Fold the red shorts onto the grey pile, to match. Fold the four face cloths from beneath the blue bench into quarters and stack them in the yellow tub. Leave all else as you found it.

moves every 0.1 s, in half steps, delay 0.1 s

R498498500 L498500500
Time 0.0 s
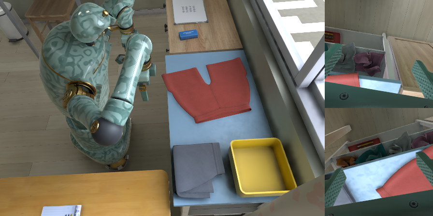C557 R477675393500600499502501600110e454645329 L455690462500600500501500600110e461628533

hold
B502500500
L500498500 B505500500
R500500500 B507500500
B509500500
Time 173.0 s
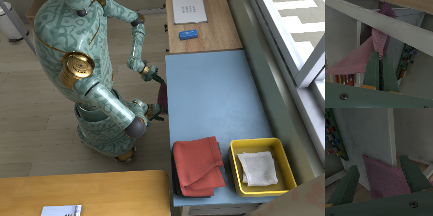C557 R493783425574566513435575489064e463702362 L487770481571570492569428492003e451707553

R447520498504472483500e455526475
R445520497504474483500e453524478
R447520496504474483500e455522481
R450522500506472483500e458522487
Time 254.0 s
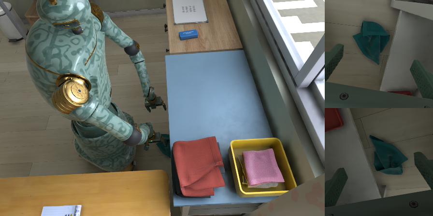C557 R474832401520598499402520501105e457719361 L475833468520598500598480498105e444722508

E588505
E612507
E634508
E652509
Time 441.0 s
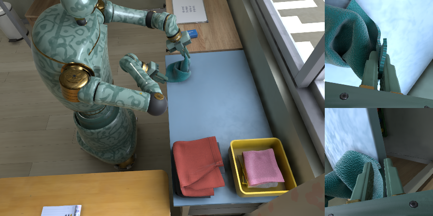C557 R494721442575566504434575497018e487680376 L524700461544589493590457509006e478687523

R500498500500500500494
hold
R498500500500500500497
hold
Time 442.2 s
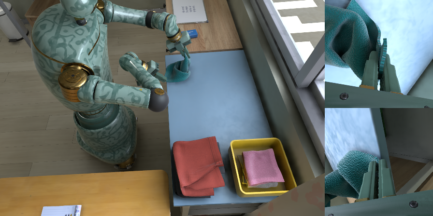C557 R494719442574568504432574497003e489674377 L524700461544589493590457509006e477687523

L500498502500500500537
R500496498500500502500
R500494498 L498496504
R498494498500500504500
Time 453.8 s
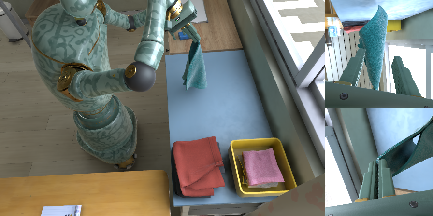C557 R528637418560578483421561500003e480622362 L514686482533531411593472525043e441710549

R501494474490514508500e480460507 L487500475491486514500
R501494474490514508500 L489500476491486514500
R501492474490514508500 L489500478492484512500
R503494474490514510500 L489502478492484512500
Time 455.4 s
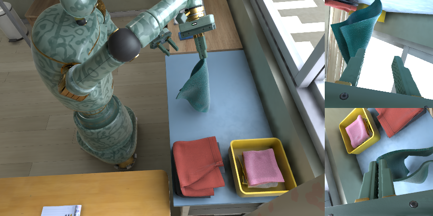C557 R532639395522576439410539516003e471603375 L506687455562519423578498562043e429728525

R503506472488512512500 L490500460492488500500
R503504480490510508500 L491500470494490500500
R500500490494506504500
hold
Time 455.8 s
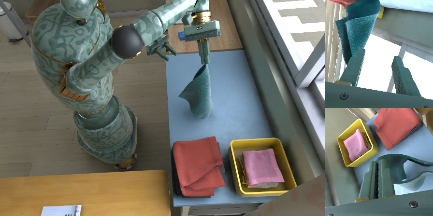C557 R533641390512572432408535520003e472604379 L504688448567515428573500568043e424732512

hold
hold
hold
hold
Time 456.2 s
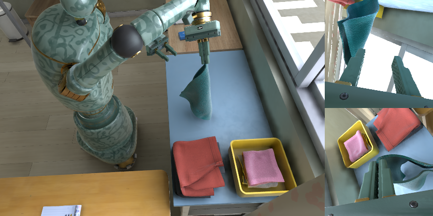C557 R533641390512572431408534520003e473604380 L504688448567515428573500568043e423732512

hold
hold
hold
hold
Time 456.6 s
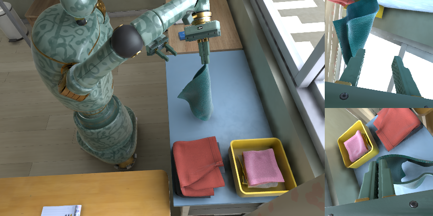C557 R533641390512572431408534520003e473604380 L504688448567515428573500568043e423732512

hold
hold
hold
hold
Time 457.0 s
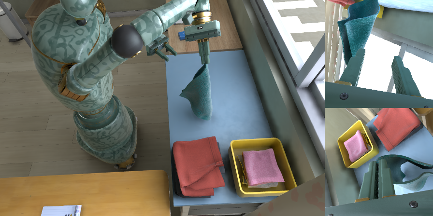C557 R533641390512572431408534520003e473604380 L504688448567515428573500568043e423732512

hold
hold
hold
hold
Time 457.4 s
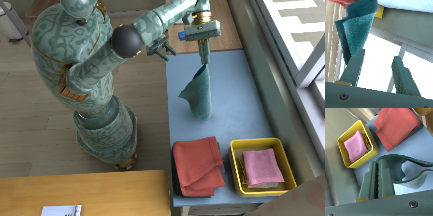C557 R533641390512572431408534520003e473604380 L504688448567515428573500568043e423732512

hold
hold
hold
hold
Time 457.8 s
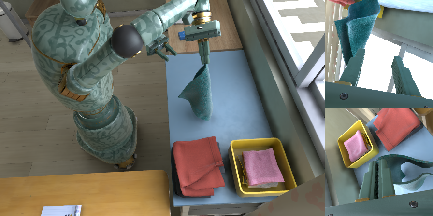C557 R533641390512572431408534520003e473604380 L504688448567515428573500568043e423732512

hold
hold
hold
hold
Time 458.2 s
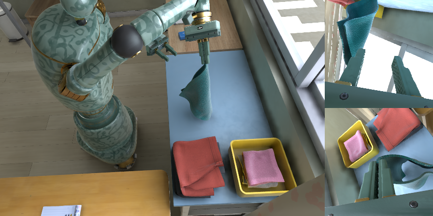C557 R533641390512572431408534520003e473604380 L504688448567515428573500568043e423732512

hold
hold
hold
hold
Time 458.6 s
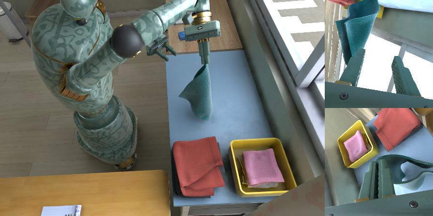C557 R533641390512572431408534520003e473604380 L504688448567515428573500568043e423732512

hold
hold
hold
hold
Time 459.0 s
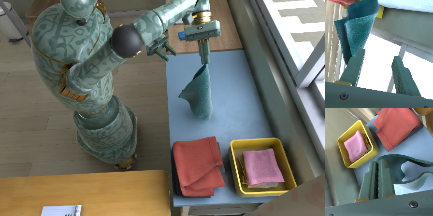C557 R533641390512572431408534520003e473604380 L504688448567515428573500568043e423732512

hold
hold
hold
hold
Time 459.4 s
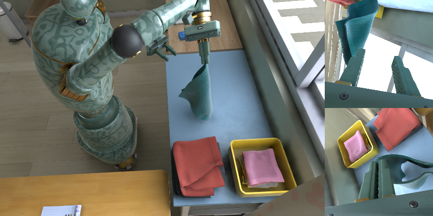C557 R533641390512572431408534520003e473604380 L504688448567515428573500568043e423732512

hold
hold
hold
hold
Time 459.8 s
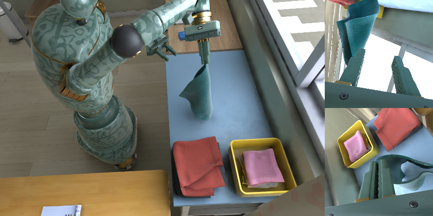C557 R533641390512572431408534520003e473604380 L504688448567515428573500568043e423732512

hold
hold
hold
hold
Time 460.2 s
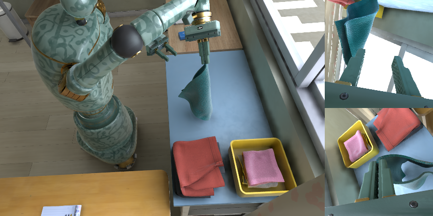C557 R533641390512572431408534520003e473604380 L504688448567515428573500568043e423732512

hold
hold
Le511494526
L498498498e527484569
Le540470596
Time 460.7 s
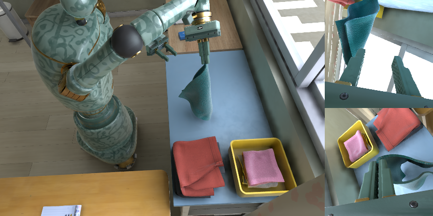C557 R533641390512572431408534520003e473604380 L504688448567515428573500568043e424731513

Le544460600
Le544454592
L498498500e543448584
L498498498e543444574
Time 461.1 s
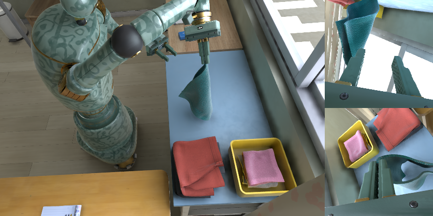C557 R533641390512572431408534520003e473604380 L504688448568515428573500568043e433724532

Le543440568
Le542440560
L498500500500502500500e540438552
Le538436546
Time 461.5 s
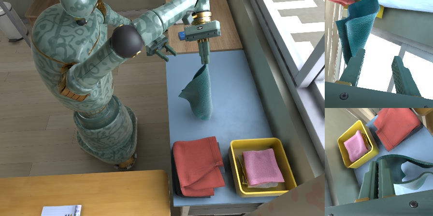C557 R533641390512572431408534520003e473604380 L504688448568515428573500569043e442712546

Le537436539
L498498498e535434531
L501500484502496502492e540460502
L505502462504488504500e544506454
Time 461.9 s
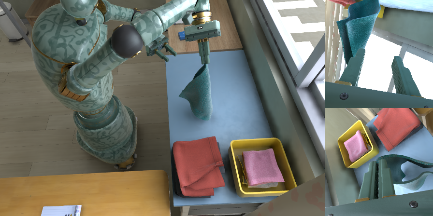C557 R533641390512572431408534520003e472604380 L504688448568515428573500568043e449699554

L508502440504484506492e545540414
L509502434504482506500e540548395
L507502434504480504500e532546389
L506502436504480504500e524540387
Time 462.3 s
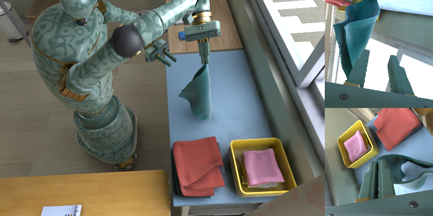C557 R533641390512572431408534520003e473604380 L506688438574519435566501575030e458704540

L508502436504480506500e516534385
L508502436504480506500e508526386
L508502436502480504500e502520388
L508502436502480504500e498514392
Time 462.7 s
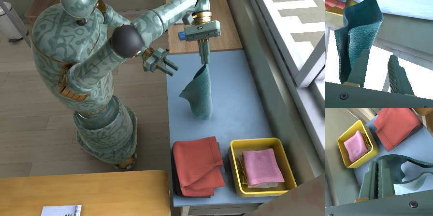C557 R533641390512572431408534520003e473604380 L508689424582523447554501584030e462711516

L506504436504480506500e492508394
L506502436504480506500e492496398
L506502436504480504500e496486406
L506502438504480504500e493480410
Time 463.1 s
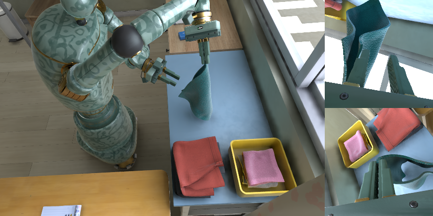C557 R533640390512572431408534520003e472604380 L510690411588527460541501591030e461712494

L504502452502486504500
L501498476
L498500494500498502500
hold
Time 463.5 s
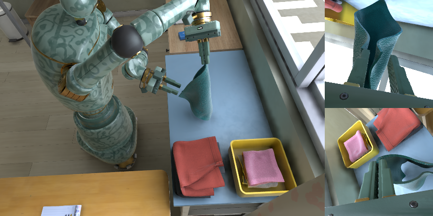C557 R533641390512572431408534521003e473604380 L511690401591529470532500595030e459709480

hold
L500498502
L500498502
hold
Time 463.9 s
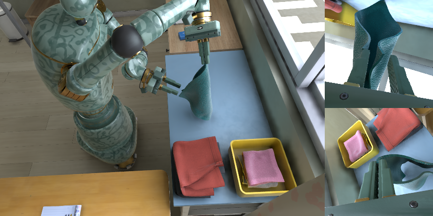C557 R533641390512572431408534520003e473604380 L511690401591530470531500595030e459709480

hold
hold
hold
hold
L512502498
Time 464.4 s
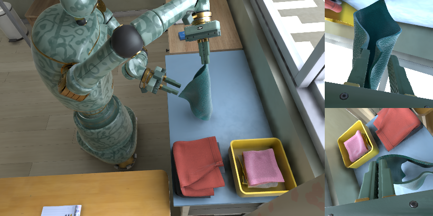C557 R533641390512572431408534520003e473604380 L511690401591530470531500595030e459709480

L524504495
L530504495
L530504495
L530504495
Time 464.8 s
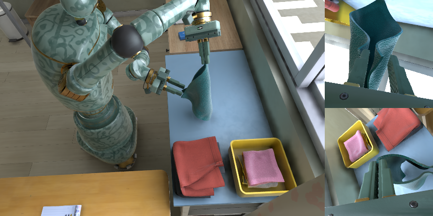C557 R533641390512572431408534520003e473604380 L516691400591530470531500595030e461708480

L528504495
L518502497
Le510492504
L498498500
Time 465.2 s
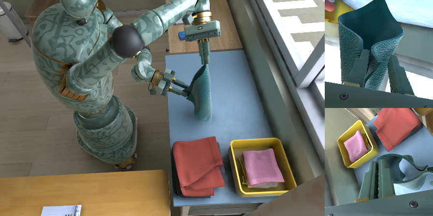C557 R533641390512572431408534520003e473604380 L521692400591530470531500595030e463706481

hold
hold
hold
hold
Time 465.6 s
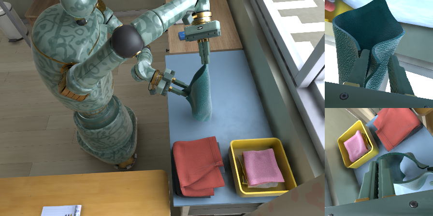C557 R533641390512572431408534520003e473604380 L521692400591530470531500595030e464705481

hold
hold
hold
hold
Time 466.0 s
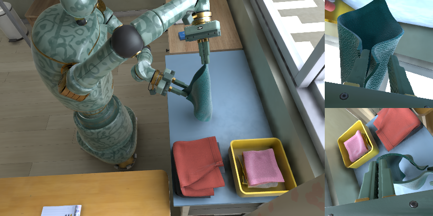C557 R533641390512572431408534520003e473604380 L521692400591530470531500595030e464705481

hold
hold
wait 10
L500498498500500500492
L500500496
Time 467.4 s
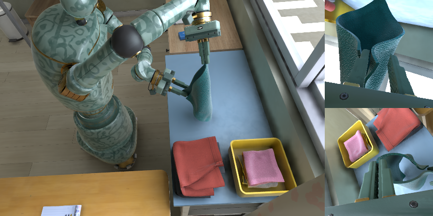C557 R533641390512572431408534520003e473604380 L521692400591530470531500595030e464705481

L498500496500500500492
L498500498500500500492
L498498500500500500492
hold
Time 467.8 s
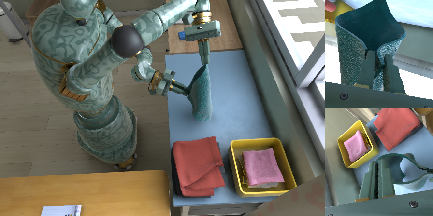C557 R533641390512572431408534520003e473604380 L521692399591530470531500595014e464705481

L498498500500500498497
hold
L500500500500500500497
hold
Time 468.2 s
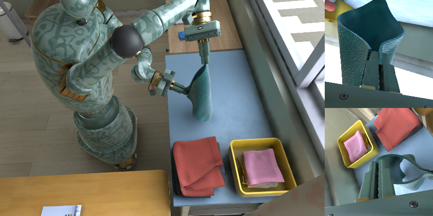C557 R533641390512572431408534520003e473604380 L521692399591529470531500595004e464705481

L498498500
hold
hold
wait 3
R496500502502498500500 L498498504502502500500
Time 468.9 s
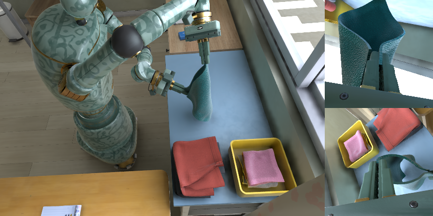C557 R533641390512572431408534520003e473604380 L521692399591530470531500595003e464705481

R490506506508494498500 L495490524508508502500
R483510513516488497500 L492484544516514503500
R479512517520486495500 L490480556522516503500
R477514519520484495500 L490480558524516503500e516496547
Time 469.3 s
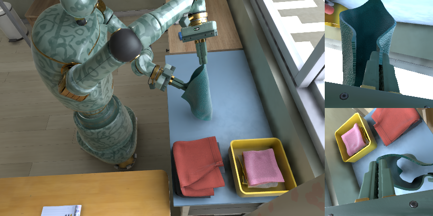C557 R531642392517576438408535517003e472604376 L520690405588534466538493592003e465705485

R479514517520484495500 L490480558524518505500e518492547
R479514519520484497500 L492480558524518505500
R479512519520484497500 L492478558524518505500
R477512519520484495500 L490478558524516505500
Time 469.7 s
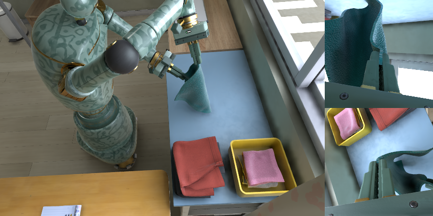C557 R527645396527583452408536512003e470605365 L518686417582542462549480585003e468705495

R477514517518486495500 L488478554524516505500
R479516517516488497500 L488476550524518505500e515482529
R481516517514490497500 L488476550524518505500e519478529
R481514515514490497500 L488474550524518505500
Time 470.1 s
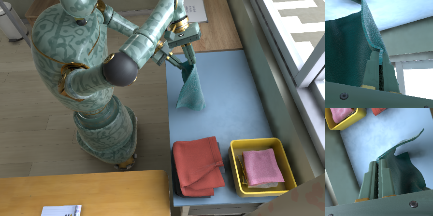C557 R522648400534587465408539508003e469608357 L516681428576552460560469574003e471703501

R479514515514488497500 L488476548524518505500
R479514515514488497500 L486474548524518505500
R479516517514488497500 L486474549524516505500
R479516517514488497500 L488474550524516505500
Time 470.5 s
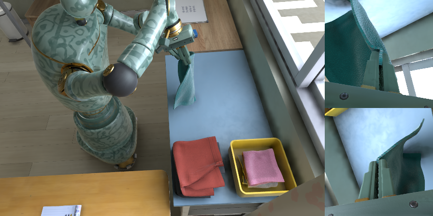C557 R519651403539589477409541504003e469612350 L513676438569561460570460559003e474697507

R481516515514488497500 L488476548524518505500
R481514515514488499500 L486476548524518505500
R481514513514490499500 L486476544524518507500e520424563
R482514511512490498500 L485476537524520509500e516420557
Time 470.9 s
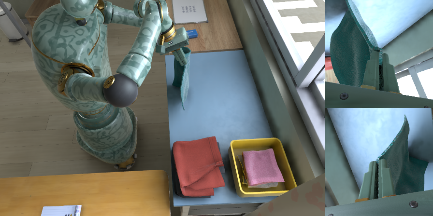C557 R515654406542590490410543501003e469616345 L511671448562569463578454543003e479687516

R482516509512490500500 L485474533524520509500
R482514507512490500500 L483476533524520509500
R482514507514490501500 L485474535524520509500
R482512509514490501500 L485474535524520509500
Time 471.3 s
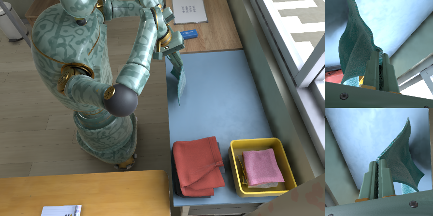C557 R511658408543590501410543498003e469621340 L508666455552579468585453524003e482671526

R482514509512490500500 L485474535524520509500e495428536
R484514509510490500500 L485476533522518507500
R488508506508494500500 L489482522514512505500
L496494508506504502500
